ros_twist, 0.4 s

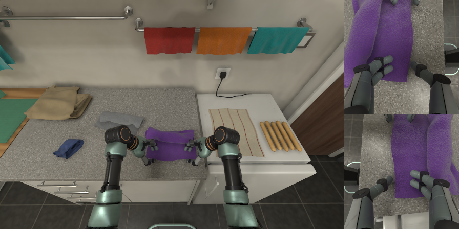R 451 -79 178, 10 52 -85, 99 0 12, 37, tips 0 -28 145, 12 27 146, -12 26 146. L 453 87 180, 11 -47 -88, -99 0 -12, 37, tips 0 28 145, 12 -27 147, -12 -27 147. Base. Head 0 50. Camera 130 0 868, 64 0 -77, 0 -100 0

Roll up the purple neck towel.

right_twist: {linear: {x: -0.006, y: 0.000, z: -0.020}, angular: {x: -0.01, y: 0.00, z: 0.00}}
right_gripper: {position: 0.037}
right_thumb: {thumb_x: 0.000, thumb_y: 0.000, thumb_z: 0.000}
right_index: {index_x: 0.000, index_y: 0.000, index_z: 0.000}
right_middle: {middle_x: 0.000, middle_y: 0.000, middle_z: 0.000}
left_twist: {linear: {x: -0.004, y: 0.000, z: -0.022}, angular: {x: 0.00, y: 0.00, z: 0.00}}
left_gripper: {position: 0.038}
left_thumb: {thumb_x: 0.000, thumb_y: 0.000, thumb_z: 0.000}
left_index: {index_x: 0.000, index_y: 0.000, index_z: 0.000}
left_middle: {middle_x: 0.000, middle_y: 0.000, middle_z: 0.000}
cmd_vel: {linear: {x: 0.000, y: 0.000}, angular: {z: 0.000}}
head: {pan: 0.00, tilt: 0.00}
